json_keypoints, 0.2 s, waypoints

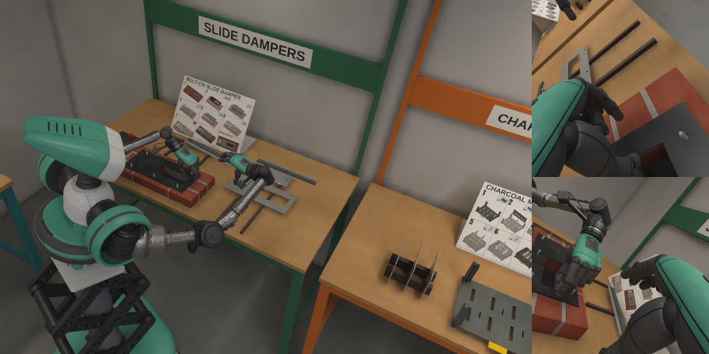R 611 -17 194, -5 58 -82, -6 81 58, 96, tips 15 -12 123, 21 106 124, 4 106 125, -13 107 122, -28 104 102. L 530 158 78, 3 -11 -99, -37 92 -11, 28, tips 15 -17 124, 15 -77 125, 6 -44 74, -10 -40 66, -21 -39 60. Base. Camera -245 -1133 1397, 52 54 -66, 76 -64 8
{"right": {"points": [617.5, -86.4, 291.6, 614.8, -64.3, 160.2, 607.3, 30.0, 227.4], "thumb": [15.0, -12.1, 123.1], "index": [21.1, 105.7, 124.2], "middle": [4.0, 106.4, 125.3], "ring": [-12.5, 106.7, 121.6], "little": [-28.2, 104.4, 102.2]}, "left": {"points": [526.1, 170.8, 196.7, 521.1, 179.9, 74.8, 538.9, 135.6, 80.2], "thumb": [15.3, -17.2, 123.9], "index": [15.3, -76.7, 125.1], "middle": [6.4, -43.7, 73.9], "ring": [-9.7, -40.3, 66.2], "little": [-21.3, -39.1, 59.6]}, "base": [0.0, 0.0, 0.000]}

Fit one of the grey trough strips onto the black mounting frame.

{"right": {"points": [617.4, -86.7, 291.5, 614.9, -64.4, 160.1, 607.3, 29.7, 227.4], "thumb": [14.9, -12.0, 123.1], "index": [21.1, 105.6, 124.3], "ring": [-12.6, 106.7, 121.6], "little": [-28.2, 104.3, 102.2]}, "left": {"points": [525.6, 171.2, 218.3, 520.5, 180.1, 96.4, 538.2, 136.2, 101.8], "thumb": [15.3, -16.8, 123.7], "index": [15.4, -76.8, 125.4], "middle": [6.5, -43.8, 73.7], "ring": [-9.8, -40.2, 65.5], "little": [-21.1, -39.2, 59.6]}, "base": [0.0, -0.1, 0.000]}
